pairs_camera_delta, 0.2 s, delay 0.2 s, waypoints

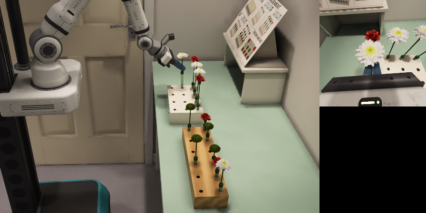R 104 -179 1762, 75 50 43, 13 53 -84, 3. Base. Camera 1750, 2 -85 -53

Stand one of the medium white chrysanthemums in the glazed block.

position x=+1 y=+10 z=+5 rotation rx=+0.1 ry=+0.2 rz=+0.2 grip=-2 | base forward=+0 left=+0 turn_left=+0.0
